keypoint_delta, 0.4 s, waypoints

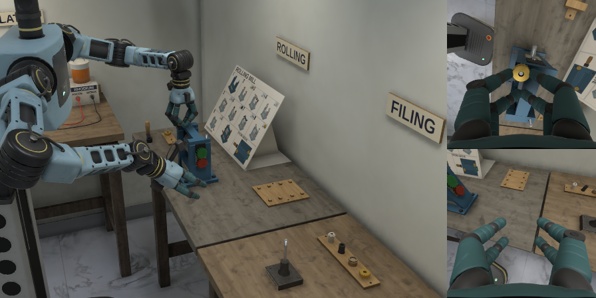R -88 704 1229, 61 64 47, 61 0 -79, 47, tips 19 -31 131, 19 32 131, -19 31 131, -19 -31 131. L -144 696 1649, 0 100 0, 84 0 55, 21, tips 18 18 130, 19 -19 130, -19 -6 127, -19 4 127. Base. Camera 1681, 0 44 90, 100 0 0

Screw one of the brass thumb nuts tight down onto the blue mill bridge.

R500500500502500496497500503t500500500i500500500m500500500r500500500 L478500500488499463513499535t500479491i500531484m500519489r500481489 B500500500
